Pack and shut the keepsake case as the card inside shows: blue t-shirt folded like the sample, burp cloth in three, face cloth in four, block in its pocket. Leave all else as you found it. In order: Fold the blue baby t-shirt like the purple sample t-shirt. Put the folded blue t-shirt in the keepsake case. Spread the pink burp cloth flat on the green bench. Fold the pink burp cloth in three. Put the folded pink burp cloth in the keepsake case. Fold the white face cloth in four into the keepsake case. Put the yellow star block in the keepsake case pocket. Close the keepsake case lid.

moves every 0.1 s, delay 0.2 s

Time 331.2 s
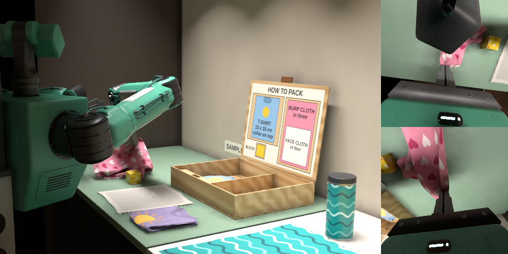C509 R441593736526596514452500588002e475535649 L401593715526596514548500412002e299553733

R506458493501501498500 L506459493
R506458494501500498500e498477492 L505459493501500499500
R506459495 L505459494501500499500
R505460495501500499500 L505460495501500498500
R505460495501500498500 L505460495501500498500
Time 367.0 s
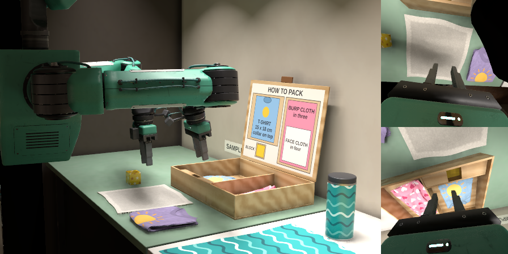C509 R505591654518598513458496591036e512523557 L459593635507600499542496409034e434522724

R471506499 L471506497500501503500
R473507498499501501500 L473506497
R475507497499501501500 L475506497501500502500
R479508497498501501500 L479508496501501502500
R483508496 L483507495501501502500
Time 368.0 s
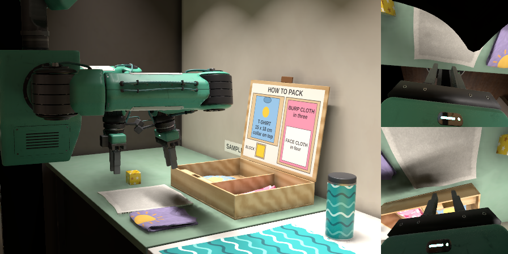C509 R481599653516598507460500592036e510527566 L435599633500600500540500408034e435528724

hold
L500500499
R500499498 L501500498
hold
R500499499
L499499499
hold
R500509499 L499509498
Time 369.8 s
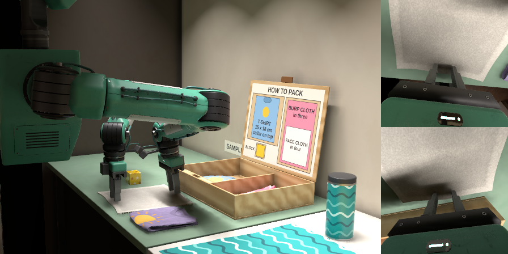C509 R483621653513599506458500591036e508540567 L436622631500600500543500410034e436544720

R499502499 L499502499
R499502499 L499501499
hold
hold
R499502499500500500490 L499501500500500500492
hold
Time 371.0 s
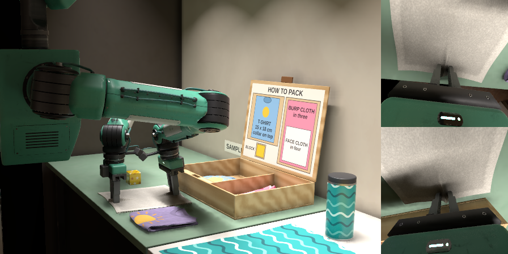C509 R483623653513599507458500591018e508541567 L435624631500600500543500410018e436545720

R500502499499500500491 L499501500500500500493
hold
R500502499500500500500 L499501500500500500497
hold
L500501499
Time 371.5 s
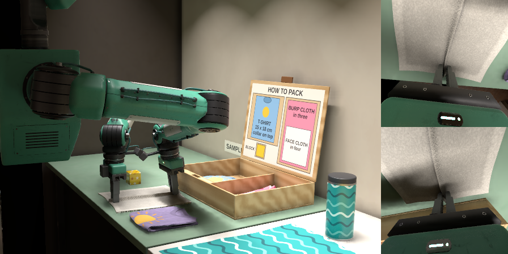C509 R483623653513599506458500591008e508541567 L435624631500600500543500410010e435545720

hold
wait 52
R500500499 L500499499
R500495499e500493501 L500493499e501491500
R500486499500500500495e500485501 L499485499e501483500
R499477499e500480500 L499477499e500478501
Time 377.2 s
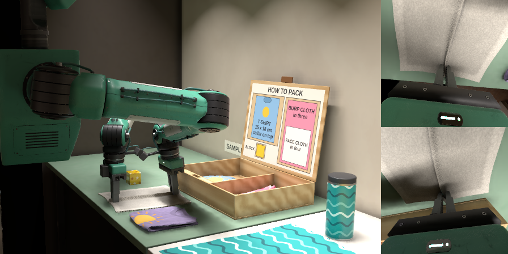C509 R483623653512599506457500590008e508541567 L435623631500600500543500410006e435545720

R498476499e500480500 L499477499e499479501
R499479499e500481500 L499480499e499480501
R500480499e500481500 L499480499e499480501
R500479499e500481500 L499479499e499479501
R499479499e500481501 L499480499e499479500
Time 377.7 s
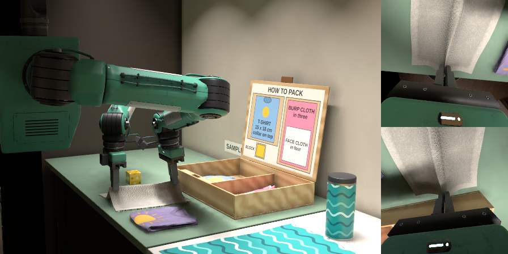C509 R483612653512599506457500590004e508530567 L435613631500600500543500410006e436535720

R499479499e499481501 L499480499e499479500
R499481499e499481501 L499481499e499480500
R499485500e499484501 L499485499e499483500
hold
R500498499 L500498499
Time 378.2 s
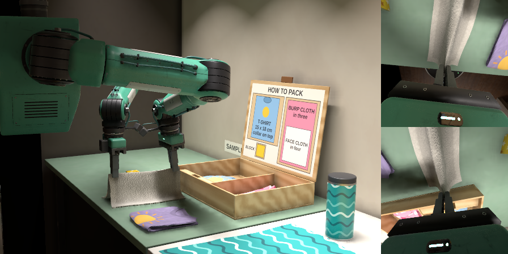C509 R483601653512599506457500590004e508519567 L435602631500600500543500410006e436523720

hold
hold
hold
hold
hold
hold
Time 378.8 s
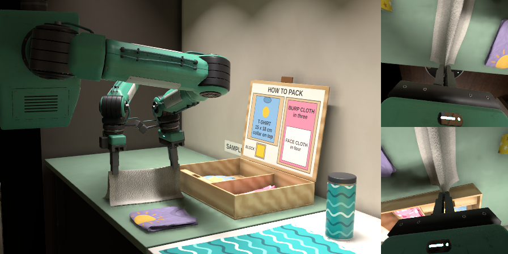C509 R483600653512599506457500590004e508517567 L435600631500600500543500410006e436521720

R503490493500499499500 L503491492500499500500
R506482487 L506483485
R507482485500498500500 L507483482501498501500
R507486485500498500500 L507487482
R507491487 L506491484500499500500
R505495489500499500500 L505495486
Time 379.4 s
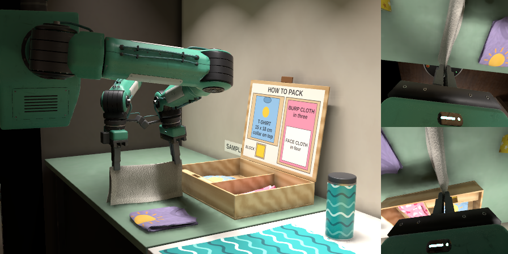C509 R485595650513599506456500590004e510513563 L437596627500600500544500410006e440520716

R505497490500498500500 L505497487500499500500
R504497490 L505498488500498500500
R504498489500499500500 L504498488
R504498491 L504498489500499500500
R502498495 L502499493e504498495
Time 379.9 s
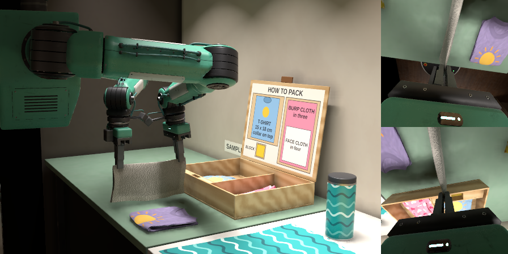C509 R488592643513599507453500588004e512511556 L441592619500600500546501411006e446520709

R500499498 Le501497499
hold
hold
hold
L499499499
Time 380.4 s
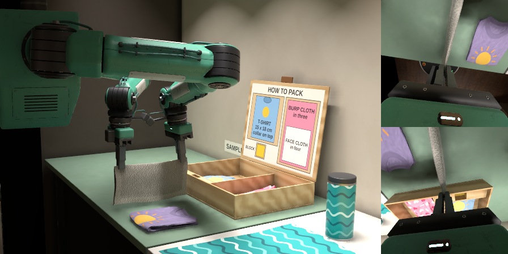C509 R490591640512599507453500588004e513510553 L443592616500600500547501412006e448520706

hold
hold
hold
hold
hold
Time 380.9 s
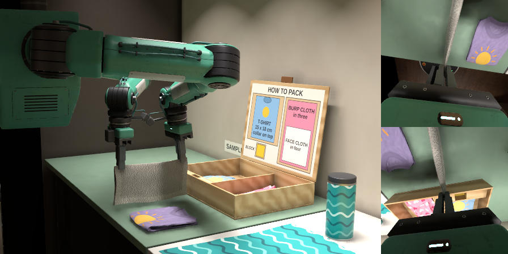C509 R490591640512599507453500588004e513510553 L443592616500600500547501412006e448520706

hold
hold
hold
hold
hold
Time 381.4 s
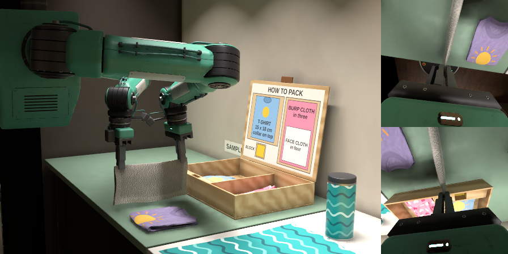C509 R490591641512599507453500588004e513510553 L443592616500600500547501412006e448520706

hold
hold
hold
hold
R498503500499499499500 L497503500499500499500
R496508501498499498500 L495508500497500498500
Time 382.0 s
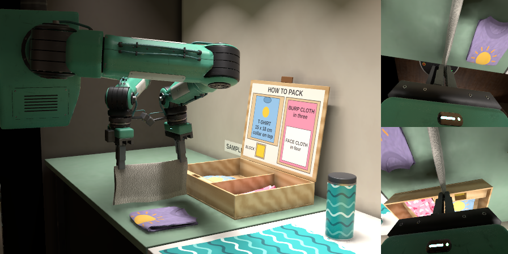C509 R490591641512599507453500588004e513510553 L443592616500600500547501412006e448520706

R495510503497500498500 L494510502497500498500
R494510505497500498500 L494511505497500499500
R494512507496500497500 L493512507495500498500
R493513510494500497500 L492513510494500497500
R492513513494500496500 L491514513494500497500
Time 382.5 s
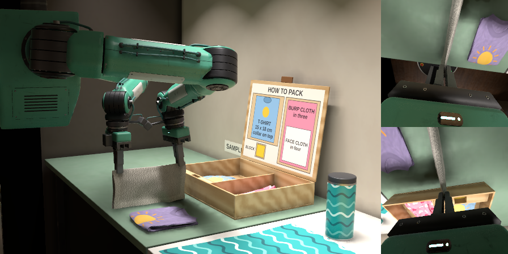C509 R488596642515599503453505588004e511512558 L441596617502600496547496412006e445523709

R491514514494500496500 L491514514494500497500
R491514513494500496500 L491514513494499497500e473506523
R492514513495500497500 L491513512494499497500e473504522
R492513513495500497500 L491514512495500497500
R492513513495500496500 L492514512495500497500
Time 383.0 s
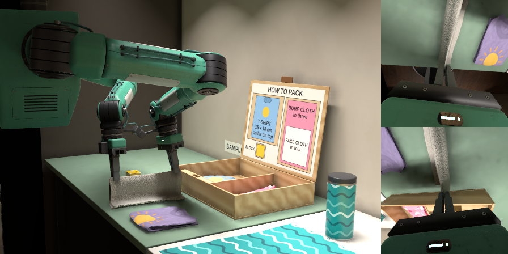C509 R484603648520598492453516587004e506516574 L437604623507599486547484413006e431528722

R493512512495499496500 L493513512495500497500
R493512512496499497500 L492512511495500497500
R494510511496500497500 L493510510495500497500
R494510509496500497500 L493510509496500498500
R494509509496500497500 L494509509496500498500
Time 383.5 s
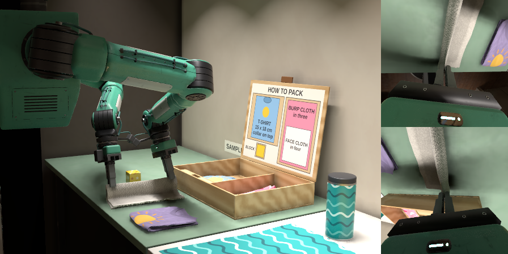C509 R480611656526595482454528584004e497522587 L433612632514596475546472416006e415532732

R494508509496500497500 L494509508496500498500
R494507508497500498500 L494508508496500498500e480496509
R495507508497500498500 L494507508496500498500
R496505507497500498500 L495506507497500498500
R495505506497500498500e486513510 L495505506497500498500
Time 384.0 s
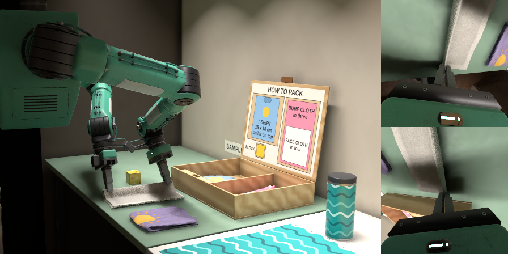C509 R477617662530592475456537582004e489526597 L430618637517593468544463418006e402532739

R496504506497499498500e486515508 L495504505497500499500
R496503505497499498500e487513507 L496504505497500499500
R498501503
R499500500500500499500
hold
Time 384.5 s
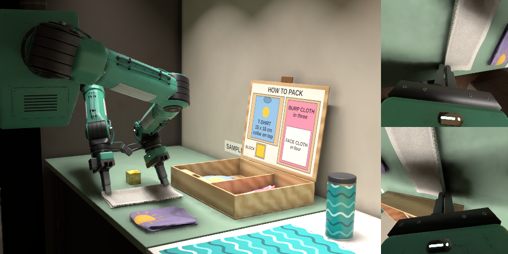C509 R475620666533589469457543579004e481532602 L428621641520590462543457420006e393531742

hold
L499499499
R500499499500500500510 L499499499500500500503
R500499500500500500505 L499499499
R499499500500500500510 L499500500500500500509
